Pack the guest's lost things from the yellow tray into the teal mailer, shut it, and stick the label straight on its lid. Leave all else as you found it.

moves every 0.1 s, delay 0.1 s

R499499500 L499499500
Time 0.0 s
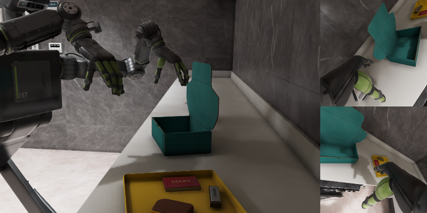C511 R466530467500600500588500452096t515488623i521606624m504606625r487607622l472604602e390508430 L515536555500600500412500548096t515512623i521394624m504394625r487393622l472396602e474529628

B501497504
B502489514
B505479528
B508469541
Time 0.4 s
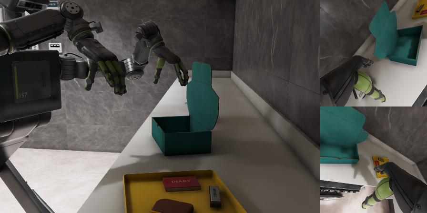C511 R468530468500600500590500456096t515488623i521606624m504606625r487607622l472604602e394508427 L513536558500600500410500544096t515512623i521394624m504394625r487393622l472396602e470529628

B511460552
B513452562
B515447569
R499499500 L499499500 B516445573
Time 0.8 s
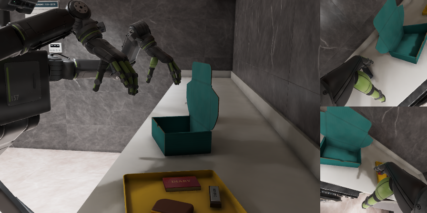C511 R478530466500600500597500475096t515488623i521606624m504606625r487607622l472604602e411508413 L504536563500600501403500525096t515512623i521394624m504394625r487393622l472396602e450529624

B517444574
B517445573
B515448569
B513453562
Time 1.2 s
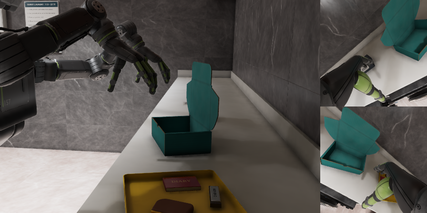C511 R488530467500600500600500494096t515488623i521606624m504606625r487607622l472604602e436508402 L495536568500600501400500506096t515512623i521394624m504394625r487393622l472396602e427529616

B511460553
B509468543
B506478530
B503489516
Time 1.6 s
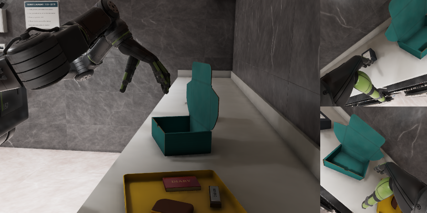C511 R495530469500600501600500508096t515488623i521606624m504606625r487607622l472604602e452508398 L488536569500600501400500492096t515512623i521394624m504394625r487393622l472396602e415529609

hold
hold
hold
hold
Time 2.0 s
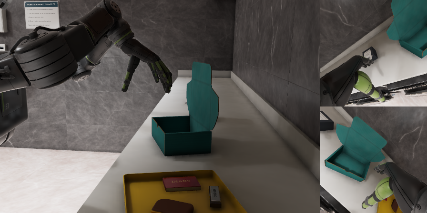C511 R495530471500600500600500509096t515488623i521606624m504606625r487607622l472604602e453508398 L487536571500600500400500491096t515512623i521394624m504394625r487393622l472396602e414529609

hold
hold
R499499500501500500500
R498499502502500500500
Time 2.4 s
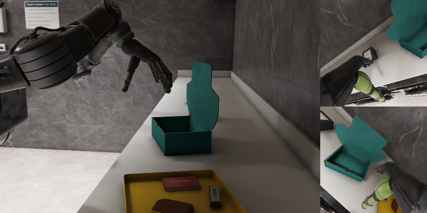C511 R495530470500600501600500509096t515488623i521606624m504606625r487607622l472604602e453508398 L488536570500600500400500491096t515512623i521394624m504394625r487393622l472396602e414529609

R499500504504501501500
R499502507507502502500
R500503510509502502500e500502499
R500503512511503502500e500502499
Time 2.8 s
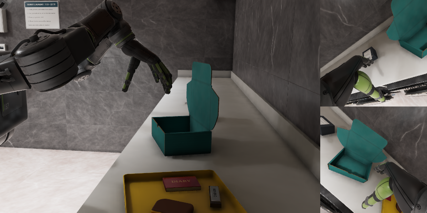C511 R495531474498599510600502507096t515488623i521606624m504606625r487607622l472604602e453509398 L488536570500600500400500491096t515512623i521394624m504394625r487393622l472396602e414529609

R499502514514504503500e500504498
R498503517516505505500e500506497
R499502518518505506500e500507497
R499501520520506507500e500508497
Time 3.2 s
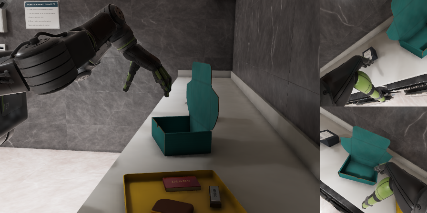C511 R495532482492594532600508501096t515488623i521606624m504606625r487607622l472604602e453511397 L488536570500600500400500491096t515512623i521394624m504394625r487393622l472396602e414529609

R499499522522508509500e500508497
R498498523524509511500e501509499
R499496523526509513500e500512496
R499493523528510515500e500511497
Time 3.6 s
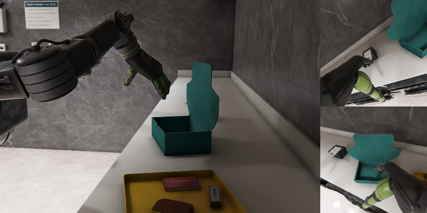C511 R494531494484575564597525494096t515488623i521606624m504606625r487607622l472604602e453515396 L488536570500600500400500491096t515512623i521394624m504394625r487393622l472396602e414529609

R500490522530511517500e499512495
R501487520531512519500e499514495
R503484518532513522500e499512496
R505482515534513525500e499514496
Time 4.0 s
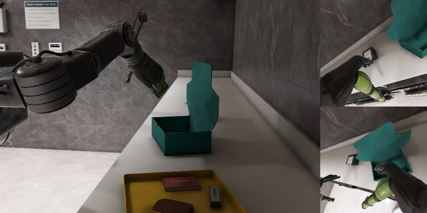C511 R495523506483526595581559498096t515488623i521606624m504606625r487607622l472604602e453520395 L488536570500600500400500491096t515512623i521394624m504394625r487393622l472396602e414529609

R507480510535513528500e498516495
R511478505536513530500e498515494
R514479500537513532500e498513496
R518478495538512534500e497513495
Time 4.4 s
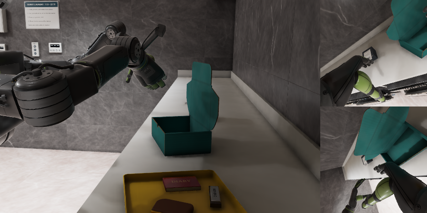C511 R502512508503469595548584526096t515488623i521606624m504606625r487607622l472604602e452526393 L488536570500600500400500491096t515512623i521394624m504394625r487393622l472396602e414529609

R522480488539511536500e497517496
R525481481541511537500e496517495
R527487475542510538500e495516494
R529491469544508538500e496516496
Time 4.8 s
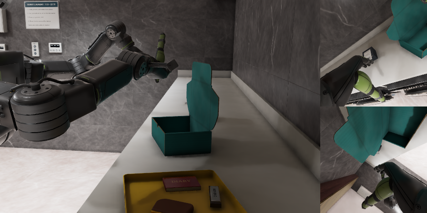C511 R513504500540435565512574566096t515488623i521606624m504606625r487607622l472604602e451532391 L488536570500600500400500491096t515512623i521394624m504394625r487393622l472396602e414529609

R531496463546507537500e494517494
R532502457548506536500e495516496
R533509451550506535500e494515495
R531515445552507532500e493517495
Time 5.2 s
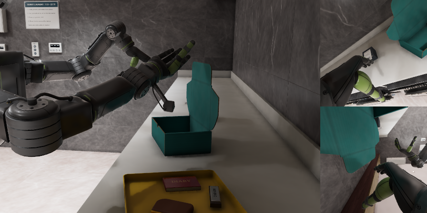C511 R530505480580442513493513599096t515488623i521606624m504606625r487607622l472604602e448539388 L488536570500600500400500491096t515512623i521394624m504394625r487393622l472396602e414529609

R530521438553508529500e493515495
R528527430553511525500e492514494
R527533420552517521500e492513494
R524539409547525519500e491511493
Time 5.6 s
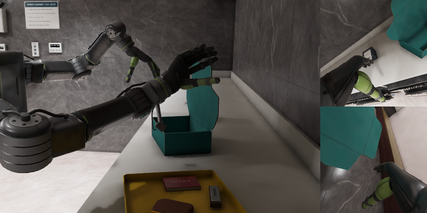C511 R545521443593493463524434572096t515488623i521606624m504606625r487607622l472604602e445545385 L488536570500600500400500491096t515512623i521394624m504394625r487393622l472396602e414529609

R517543403538531519500e492505492
R508543406526533521500e493502492
R499541414516531524500e494499492
R491538426509527527500
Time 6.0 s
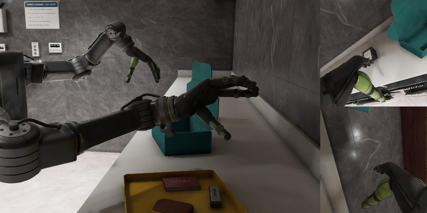C511 R548540407567534434565430529096t515488623i521606624m504606625r487607622l472604602e441546381 L488536570500600500400500491096t515512623i521394624m504394625r487393622l472396602e414529609

R485535436505522530500
R481533447504517532500
R477531456505513532500
R475528465507508532500e497497496
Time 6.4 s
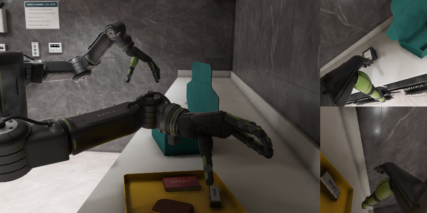C511 R537559381520563425596472502096t515488623i521606624m504606625r487607622l472604602e439544378 L488536570500600500400500491096t515512623i521394624m504394625r487393622l472396602e414529609

R473525473508503532500e497498496
R473523481510499531500e499496497
R474518488512496529500e500495498
R476514493513492527500
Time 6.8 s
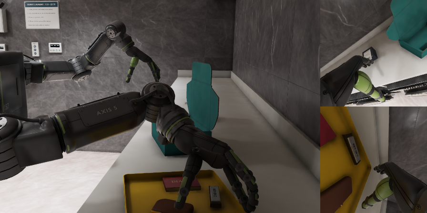C511 R527568374493575434599512503096t515488623i521606624m504606625r487607622l472604602e438542376 L488536570500600500400500491096t515512623i521394624m504394625r487393622l472396602e414529609

R478511498514489524500
R480507502516486520500
R481508507517484519500m503495502
R483510510518482518500m507493503
